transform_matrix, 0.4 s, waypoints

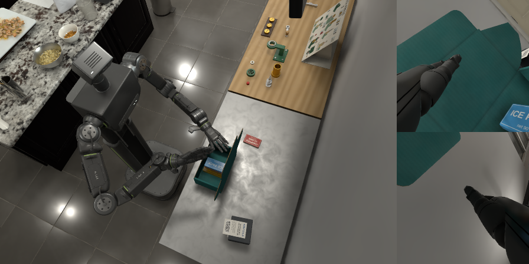R 582 -136 429, 93 -31 21, 28 95 13, 24, tips 47 87 63, 22 118 84, 4 129 86, -15 122 82, -33 103 71. L 564 64 176, 51 -30 -81, -70 40 -59, 25, tips 46 -87 63, 22 -121 81, 3 -129 86, -15 -121 82, -33 -100 75. Base. Camera 801 -444 1549, -24 36 -90, 91 40 -9
right matrix: 0.242 0.285 0.927 0.582 0.060 0.950 -0.307 -0.136 -0.968 0.130 0.213 0.429; gripper: 0.024; thumb: 0.047 0.087 0.063; index: 0.022 0.118 0.084; middle: 0.004 0.129 0.086; ring: -0.015 0.122 0.082; little: -0.033 0.103 0.071
left matrix: -0.499 -0.699 0.512 0.564 -0.866 0.403 -0.295 0.064 0.001 -0.591 -0.807 0.176; gripper: 0.025; thumb: 0.046 -0.087 0.063; index: 0.022 -0.121 0.081; middle: 0.003 -0.129 0.086; ring: -0.015 -0.121 0.082; little: -0.033 -0.100 0.075
base: 0.000 0.000 0.000

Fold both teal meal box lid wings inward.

right matrix: -0.045 0.369 0.928 0.601 0.529 0.797 -0.291 -0.097 -0.848 0.478 -0.231 0.382; thumb: 0.046 0.087 0.062; index: 0.022 0.120 0.081; middle: 0.004 0.129 0.085; ring: -0.015 0.121 0.083; little: -0.034 0.103 0.071
left matrix: -0.501 -0.699 0.510 0.564 -0.866 0.408 -0.291 0.063 -0.004 -0.587 -0.809 0.176; gripper: 0.026; thumb: 0.046 -0.088 0.063; index: 0.023 -0.121 0.081; little: -0.033 -0.102 0.074
